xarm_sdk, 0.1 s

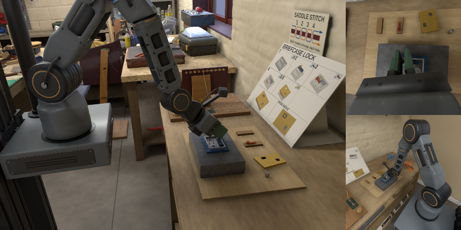R 518 -71 94, 73 10 -68, 14 -99 0, 9. Base. Camera 268 -790 507, 13 90 -42, 98 -17 -5
arm.set_servo_cartesian([517.5, -71.5, 94.5, 180.0, -47.3, 8.0])
arm.set_gripper_position(81)
base.move(0.0, 0.0, 0.0)

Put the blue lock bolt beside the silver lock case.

arm.set_servo_cartesian([517.4, -71.4, 90.7, 180.0, -47.3, 8.0])
arm.set_gripper_position(63)
base.move(0.2, 0.0, 0.0)
